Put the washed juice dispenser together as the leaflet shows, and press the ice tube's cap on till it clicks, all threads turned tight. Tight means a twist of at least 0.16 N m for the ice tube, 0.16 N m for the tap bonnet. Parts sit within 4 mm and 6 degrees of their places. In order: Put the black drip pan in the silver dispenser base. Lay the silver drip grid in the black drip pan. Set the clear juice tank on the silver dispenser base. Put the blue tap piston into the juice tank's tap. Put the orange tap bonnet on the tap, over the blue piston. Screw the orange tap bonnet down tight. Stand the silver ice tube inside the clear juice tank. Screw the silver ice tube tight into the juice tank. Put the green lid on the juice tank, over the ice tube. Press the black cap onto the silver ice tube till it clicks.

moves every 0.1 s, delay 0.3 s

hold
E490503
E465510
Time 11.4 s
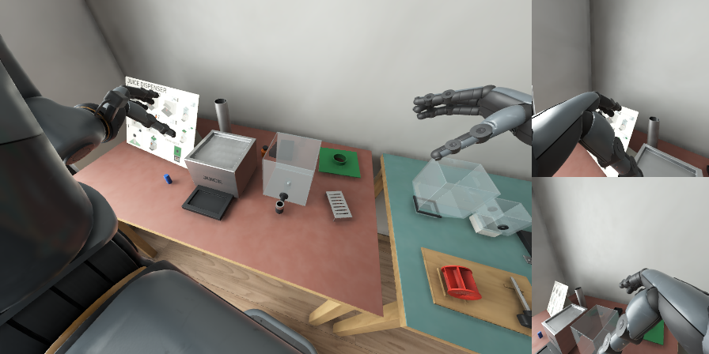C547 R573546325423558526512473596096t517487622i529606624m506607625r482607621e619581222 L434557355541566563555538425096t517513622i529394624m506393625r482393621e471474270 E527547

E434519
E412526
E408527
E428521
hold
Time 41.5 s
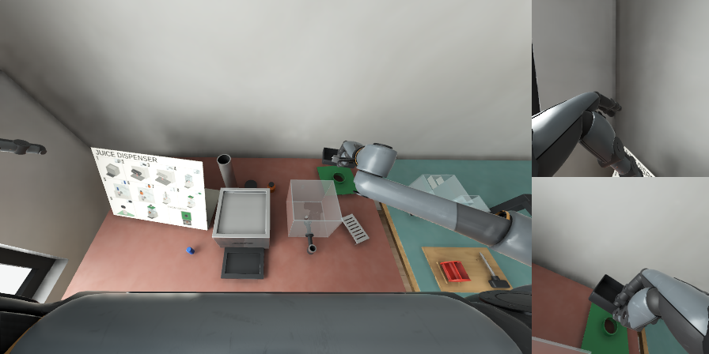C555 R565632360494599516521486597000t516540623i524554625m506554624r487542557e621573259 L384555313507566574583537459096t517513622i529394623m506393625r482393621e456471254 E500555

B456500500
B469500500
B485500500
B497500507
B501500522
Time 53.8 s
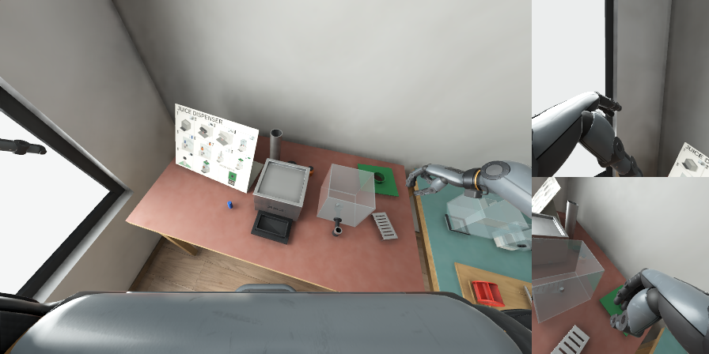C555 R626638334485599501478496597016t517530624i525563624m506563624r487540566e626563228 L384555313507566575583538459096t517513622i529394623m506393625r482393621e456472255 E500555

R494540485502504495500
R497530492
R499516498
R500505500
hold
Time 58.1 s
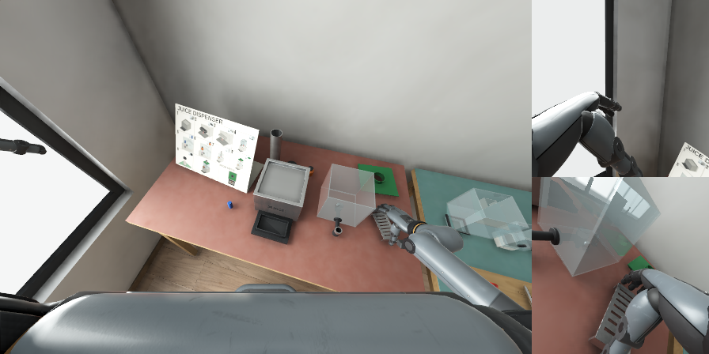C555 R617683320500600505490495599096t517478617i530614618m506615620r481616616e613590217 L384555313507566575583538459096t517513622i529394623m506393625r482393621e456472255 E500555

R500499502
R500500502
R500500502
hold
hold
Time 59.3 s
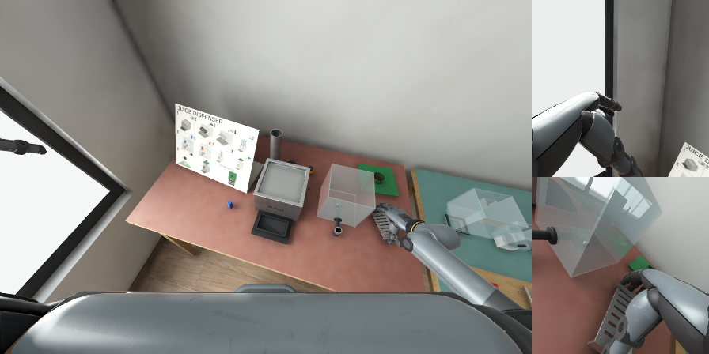C555 R617683321500600506490495599096t517478617i530612620m506612621r482612618e613591218 L384555313507566575583538459096t517513622i529394623m506393625r482393621e456472255 E500555

Ri499495502m500495501r500495501
Ri499495502m500495501r500495501
Ri499495502m500495501r500495501
Rt500501500m500495500r500495501
Ri500498500m500495500r500495501
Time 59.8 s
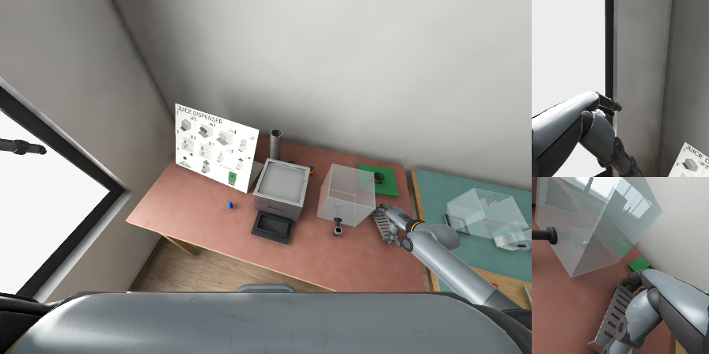C555 R617683321500600506490495599096t517478617i529605622m506605622r482605620e613591218 L384555313507566575583538459096t517513622i529394623m506393625r482393621e456472255 E500555

Rt500503501m500495500r500495501
R500498500m500495500r500495501
R500486500t499502501
R500472501
R499461505499498500500
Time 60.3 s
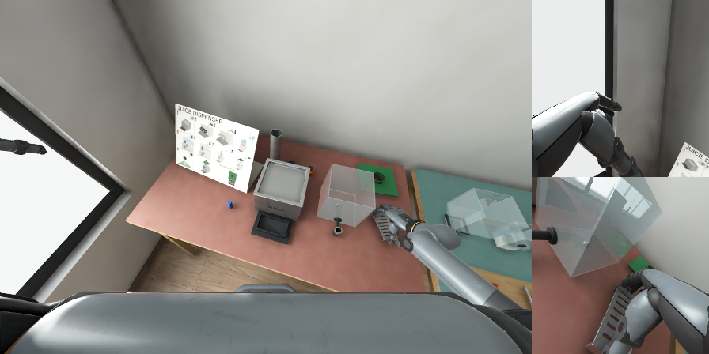C555 R617683321500600506490494599096t518477616i529602623m506601623r483600621e613591218 L384555313507566575583538459096t517513622i529394623m506393625r482393621e456472255 E500555

R499453510499496500500
R500447516500494500500i500498500
R500445519500493501500
R497445521500491501500i500497501
R492446520500490500500i500498501e512458516
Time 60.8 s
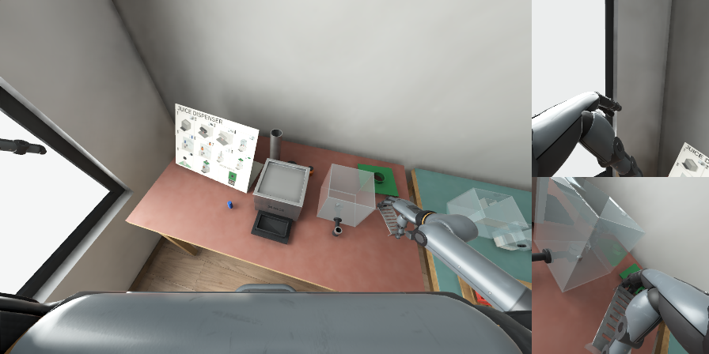C555 R617667323500600505487495599096t518476616i529601623m506600623r483599621e618581217 L384555313507566575583538459096t517513622i529394623m506393625r482393621e456472255 E500555

R479451516500489500500e507468513
R464458510500487500500 Le500500500
R452472503499486500500
R445485498500487500500
R442495495500488501500
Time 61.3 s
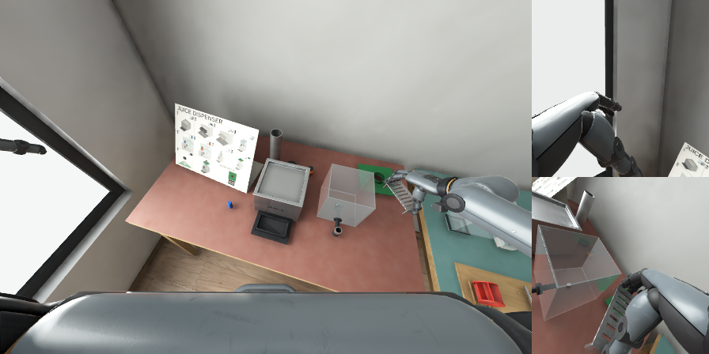C555 R613637333499600506470494595096t518476616i529601624m506600623r483599621e626557225 L384555313507566575583538459096t517513622i529394623m506393625r482393621e456472254 E500555

R441499493500488501500
R442500492500488500500
R441501492500488500500
R442501492500488501500
R442500492500488501500
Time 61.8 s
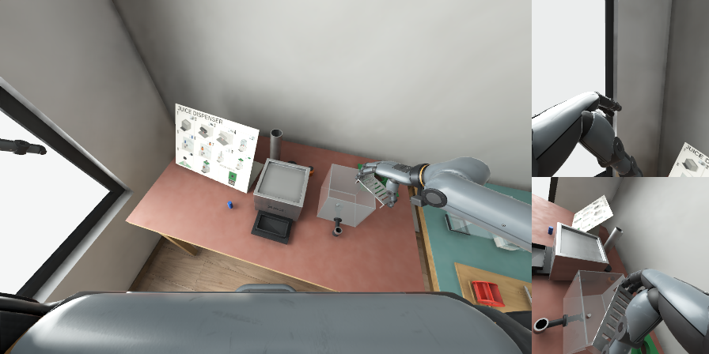C555 R583629332498600505448495585096t518476616i529601624m506600623r483599621e627554230 L384555313507566575583538459096t517513622i529394623m506393625r482393621e456472255 E500555

R441500492500488501500
R440500493500488501500
R441500493500489501500
R441500492500489501500
R440500492500488501500
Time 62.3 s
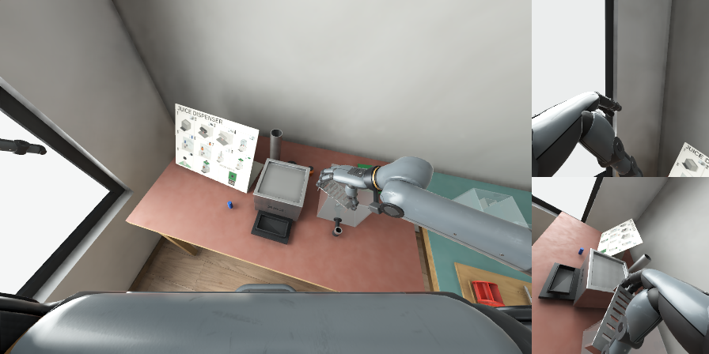C555 R550630327497600504430495571096t518476616i529601624m506600623r483599621e626567241 L384555313507566575583538459096t517513622i529394623m506393625r482393621e456472255 E500555

R442501492501488500500
R443506492501487500500
R445512491500487501500
R457527492500487501500
R474543492500488501500
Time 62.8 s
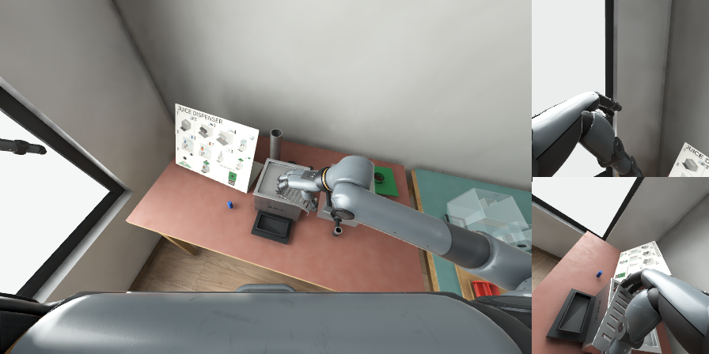C555 R521630323496600503417495555096t518476616i529601624m506600623r483599621e614589258 L384555313507566575583538459096t517513622i529394623m506393625r482393621e456472255 E500555

R494552494500491501500
R509555496500493501500
R514550497500495501500
R511543498500497500500
R506534499
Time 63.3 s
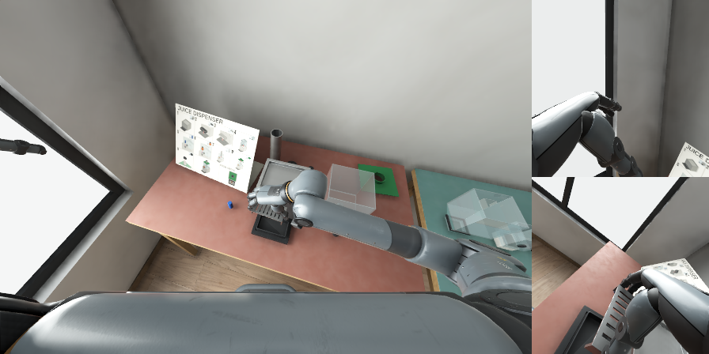C555 R498645318495600502406495534096t518476616i529601624m506600623r483599621e602600266 L384555313507566575583538459096t517513622i529394623m506393625r482393621e456472255 E500555

R502525499
R500513500
hold
hold
hold
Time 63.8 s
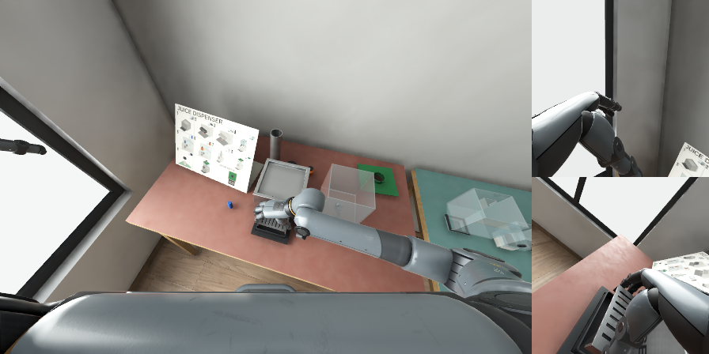C555 R503670317495600502404495528096t518476616i529601624m506600623r483599621e601602263 L384555313507566575583538459096t517513622i529394623m506393625r482393621e456472255 E500555

R500500500
R499502500500499501500
R498504501
R499504501501499501500
R499505500
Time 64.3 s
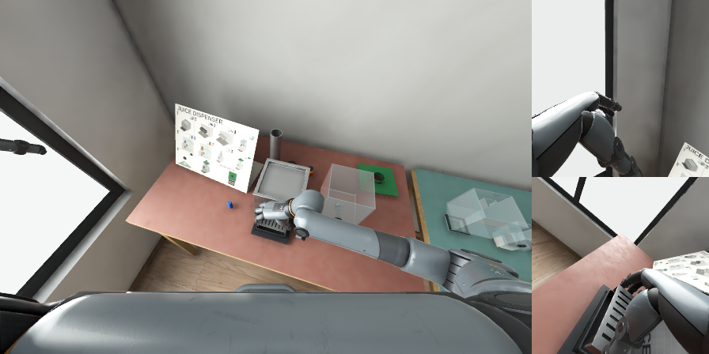C555 R503671317495600502404495528096t518476616i529601624m506600623r483599621e600603263 L384555313507566575583538459096t517513622i529394623m506393625r482393621e456472255 E500555

R500505500500500500500
R500505500
R500505500
R500506500
R500505500
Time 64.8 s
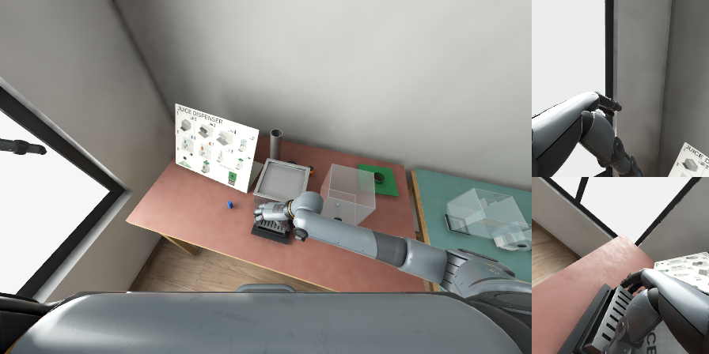C555 R502673318494600502404493526096t518476616i529601624m506600623r483599621e600603263 L384555313507566575583538459096t517513622i529394623m506393625r482393621e456472255 E500555

R500505499
R500504499
R500499500
Rt499502501
hold
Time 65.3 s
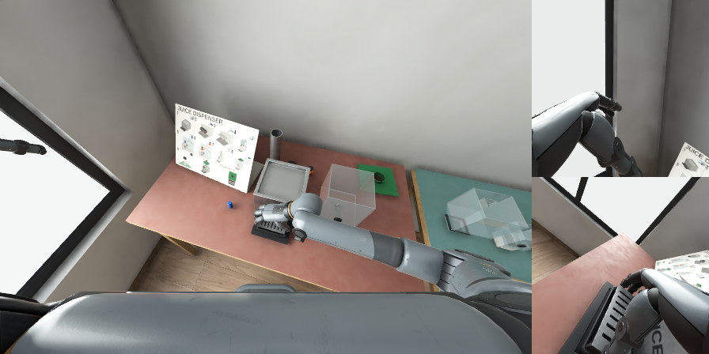C555 R502676318494600502404493527096t518476616i529601624m506600623r483599621e599604263 L384555313507566575583538459096t517513622i529394623m506393625r482393621e456472255 E500555

hold
hold
hold
Ri500499500m500497500r500498500
Rt500501500m500499500r500499500
Rt500499500i500501500m500501500r500501500
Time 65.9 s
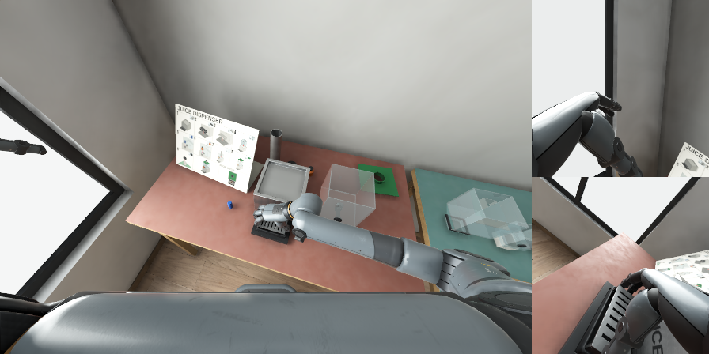C555 R502676318494600502404494526096t518475616i529600624m506599623r483599622e599604263 L384555313507566575583538459096t517513622i529394623m506393625r482393621e456472255 E500555

Rt500498499i500501500m500501500r500501500
Rt500497499i500502500m500502500r500502500
Rt500497498i500503500m500503500r500503500
Rt500495496m500506500r499506500
Rt500494494i501510496m500512498r499513495
Rt499498496i501513493m500514495
Rt499501500i501510495m500510496r499509495
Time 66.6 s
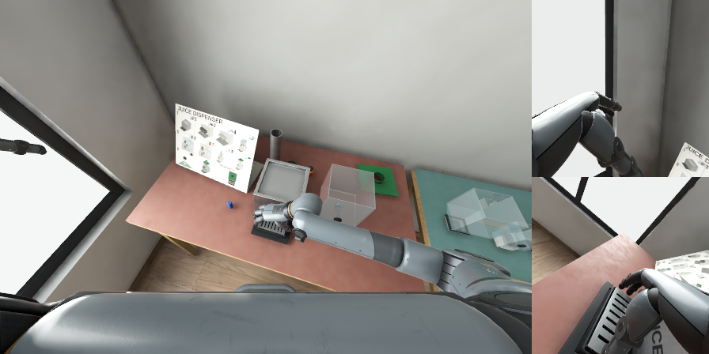C555 R502676318494600502404493526096t518472615i529603623m506602623r482602621e599604263 L384555313507566575583538459096t517513622i529394623m506393625r482393621e456472255 E500555

Rt499503504m500504498
Rt500503505
Rt500504503
Rt500504502
R500498500
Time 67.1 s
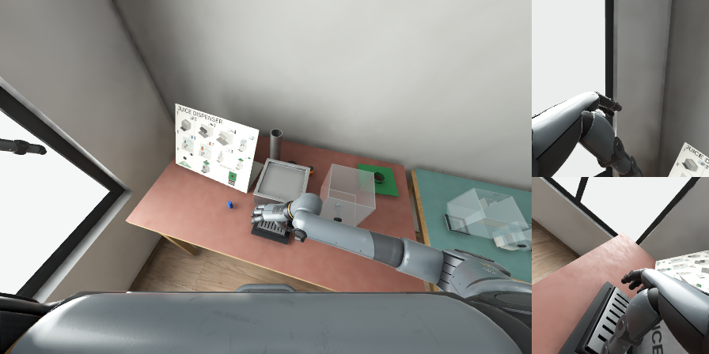C555 R502676318494600502404493526096t517469611i530616618m506617619r481615616e599604263 L384555313507566575583538459096t517513622i529394623m506393625r482393621e456472255 E500555

R500492500t500503501
R500485500
R500479500
R500476500
R500478500
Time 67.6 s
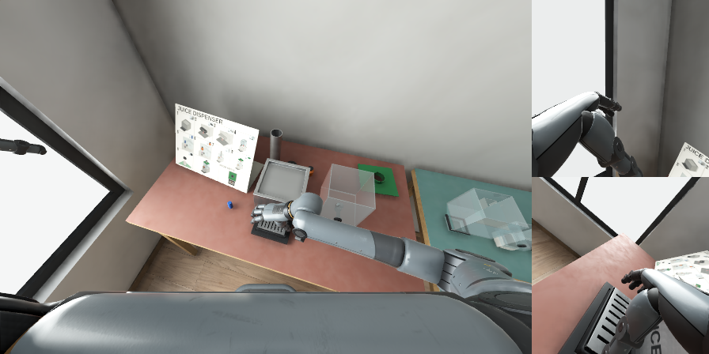C555 R502675318494600502404493526096t517475616i530617618m506617619r481617615e599604263 L384555313507566575583538459096t517513622i529394623m506393625r482393621e456472255 E500555

R500483500
R500491500
R500497500
hold
hold
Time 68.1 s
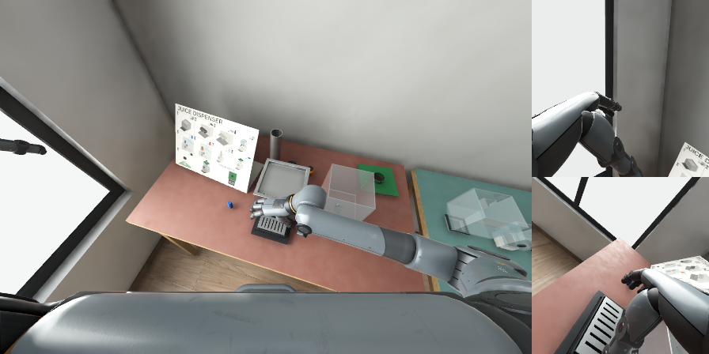C555 R502663318494600503404493526096t517477617i530617618m506617619r481617615e602600264 L384555313507566575583538459096t517513622i529394623m506393625r482393621e456472255 E500555

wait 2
L500499500
L500498500501501500500e500501503
L500496501502502499500e499501505
L500495501503503499500e498501506
L501495500503504499500e498502507
L501495500503504498500e499502509
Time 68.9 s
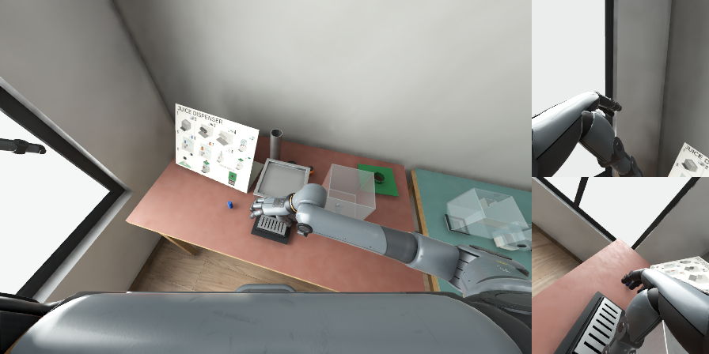C555 R502663318494600502404493526096t517477617i530617618m506617619r481617615e603600264 L384555313508565575583538459096t517513622i529394623m506393625r482393621e456472255 E500555

L502493500503505498500e498502510
L503492499504506497500e498503511
L503491498504507496500e497504513
L504491497503508496500e497505515
L504490496503508495500e497505517
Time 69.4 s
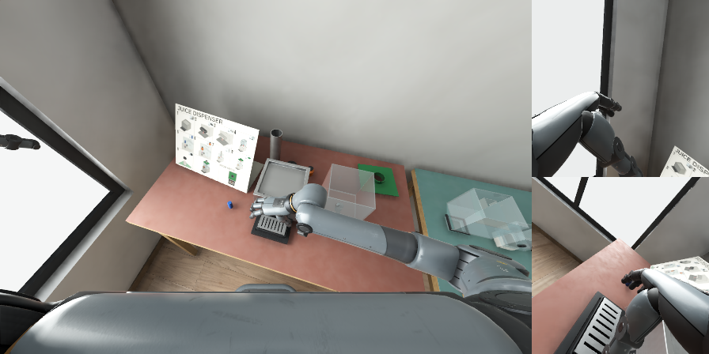C555 R502663318494600502404493527096t517477617i530617618m506617619r481617615e603600264 L385552314515561578581538455096t517513622i529394623m506393625r482393621e455473259 E500555

L504490494502508494500e497507519
L504490491501509493500e496509522
L502489487499508492500e496512525
L498489483496506491500e497515528
L493490480492502492500e497519531
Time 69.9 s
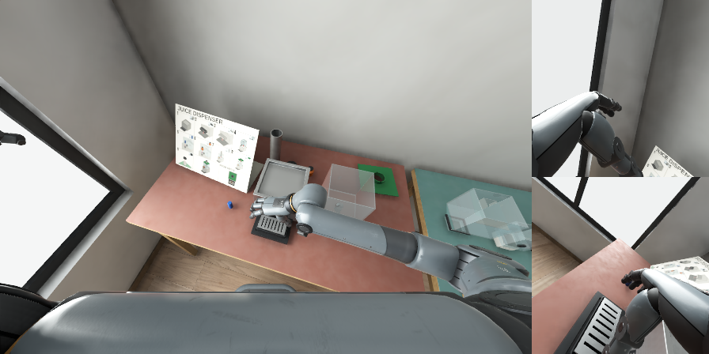C555 R502663318494600502404493526096t517477617i530617618m506617619r481617615e603600264 L387546312531554578577534445096t517513622i529394623m506393625r482393621e454476268 E500555

L488490480489498495500e498521532
L483489480487493498500e499524532
L480487480486489501500e500528532
L478484481485486503500e500531532
L477480483485484506500e501534531
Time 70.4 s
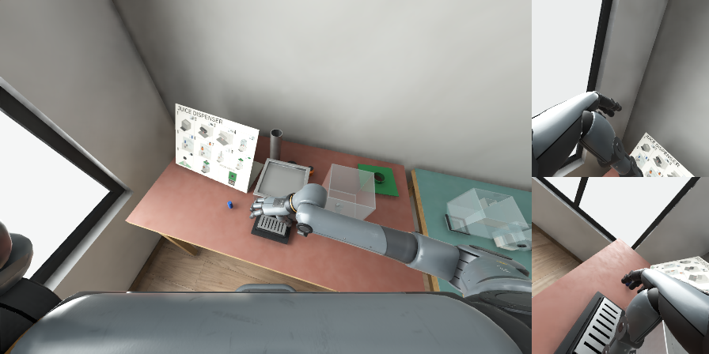C555 R502663318494600502404493527096t517477617i530617618m506617619r481617615e603600264 L386540302544557569576516438096t517513622i529394623m506393625r482393621e453485284 E500555

L480476486485483509500e502538529
L484472490484482511500e503542528
L490468496484482513500e502546526
L496466502485483514500e501548523
L502466510486485515500e501551520
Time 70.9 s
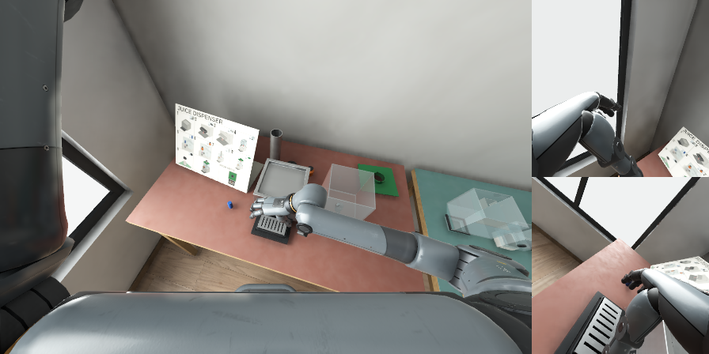C555 R502663318494600502404493526096t517477617i530617618m506617619r481617615e603600264 L374533292525576560589507455096t517513622i529394623m506393625r482393621e453503301 E500555

L508467519486486517500e501554516
L515471527487488518500e501557512
L521476536487490519500e501558507
L528483544488492520500e500561502
L534491551489494520500e500561497
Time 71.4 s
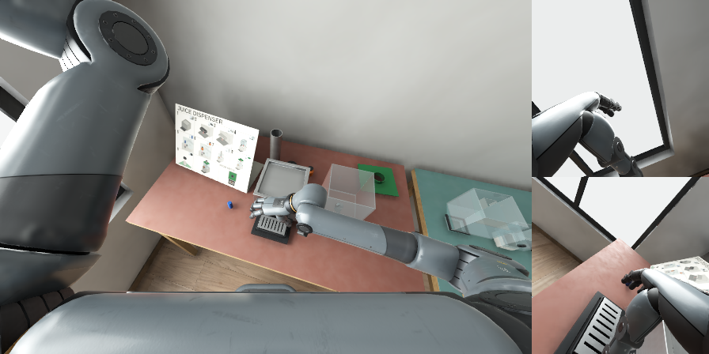C555 R502663318494600502404493526096t517477617i530617618m506617619r481617615e603600264 L370514294482592534595525483096t517513622i529394623m506393625r482393621e453530313 E500555

L539501556489496520500e503559491
L544513559489499520500e503559486
L549526561489502519500e502558481
L553538560490505518500e503557475
L556550557491508517500e505555469
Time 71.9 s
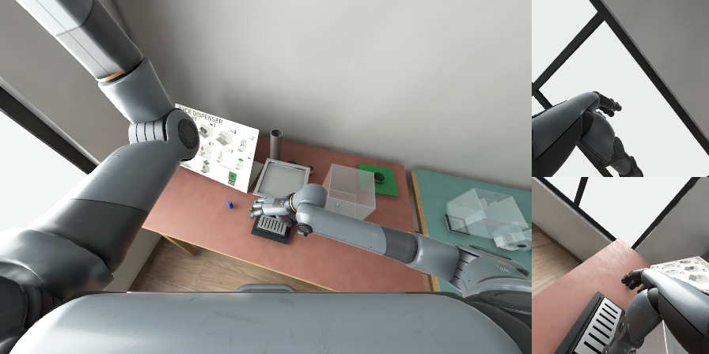C555 R502663318494600502404493527096t517477617i530617618m506617619r481617615e603600264 L383506314448585509584553487096t517513622i529394623m506393625r482393621e454563313 E500555

L561562552491511515500e505551465
L569572548491516512500e506547461
L579577546493523508500e509539461
L594572545495532500500e511527468
L605556542495540492500e511512482
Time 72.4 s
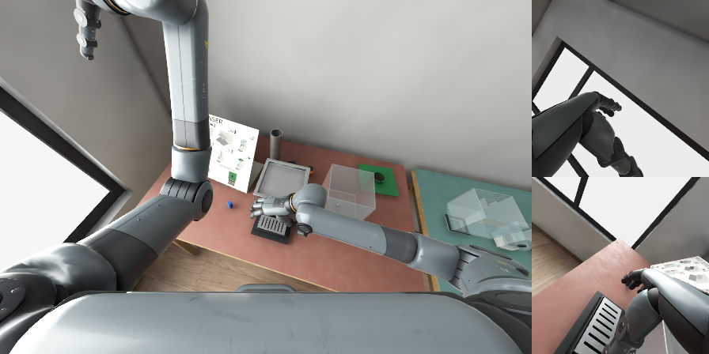C555 R502663318494600502404493526096t517477617i530617618m506617619r481617615e603600264 L414529350420560501556576466096t517513622i529394623m506393625r482393621e455594298 E500555

L607536535495542487500e509499497
L603519525495540486500e508492506
L596510515493537488500e507489511
L590507507492536491500e505487513
L585507499490534494500e503486514
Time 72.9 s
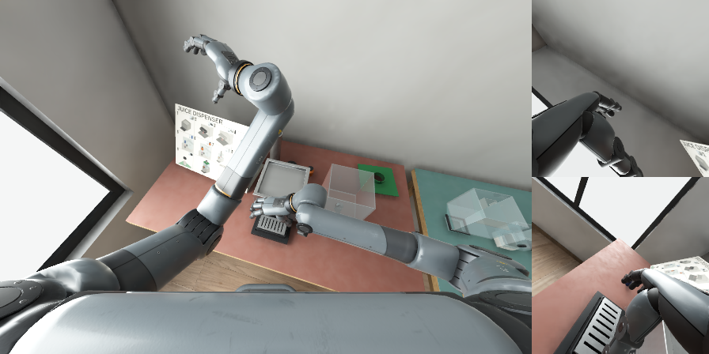C555 R502663318494600502404493526096t517477617i530617618m506617619r481617615e603600264 L460562373430561537529572436096t517513622i529394623m506393625r482393621e460605285 E500555

L579509492489532498500e501486514
L570512488489531502500e499487513
L561516485489530505500e497487513
L550518484489529508500e495488512
L541519483490529510500e494489512
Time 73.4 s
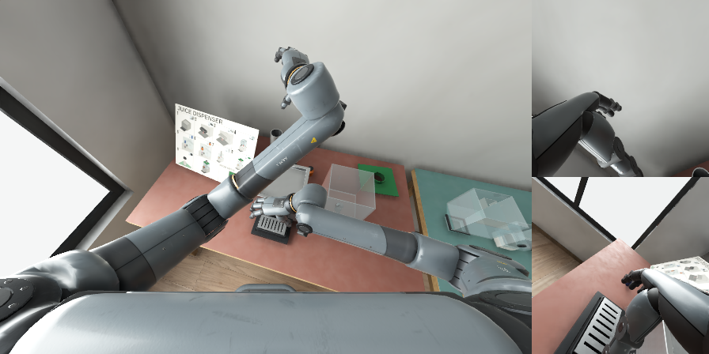C555 R502663318494600502404493526096t517477617i530617618m506617619r481617615e603600264 L511570379474578557491557418096t517513622i529394623m506393625r482393621e463599291 E500555

L534520483491528511500e493489511
L527520483492527512500e492489511
L520519484494527512500e491489510
L516518485495526511500e490490510
L512516486496525510500e491490509
